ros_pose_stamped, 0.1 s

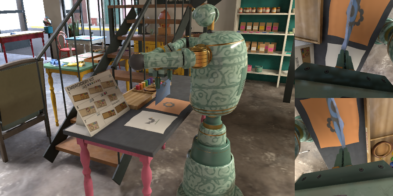R 351 -109 1011, 0 0 -100, 100 -1 0, 2. L 349 101 1010, 0 0 -100, -100 0 0, 2. Base. Camera -316 1553 1520, 43 -84 -35, -89 -45 -2
right_pose: {position: {x: 0.3511, y: -0.1092, z: 1.0106}, orientation: {x: -0.710, y: -0.704, z: 0.001, w: 0.002}}
right_gripper: {position: 0.0021}
left_pose: {position: {x: 0.3494, y: 0.1013, z: 1.0097}, orientation: {x: -0.706, y: 0.709, z: -0.001, w: 0.001}}
left_gripper: {position: 0.0021}
base: {forward: 0.0000, left: 0.0000, turn_left: 0.000}

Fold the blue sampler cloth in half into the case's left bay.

right_pose: {position: {x: 0.3586, y: -0.1094, z: 1.0102}, orientation: {x: -0.710, y: -0.704, z: -0.002, w: -0.003}}
right_gripper: {position: 0.0000}
left_pose: {position: {x: 0.3577, y: 0.1016, z: 1.0093}, orientation: {x: -0.706, y: 0.709, z: -0.006, w: 0.004}}
left_gripper: {position: 0.0000}
base: {forward: 0.0000, left: 0.0001, turn_left: 0.000}
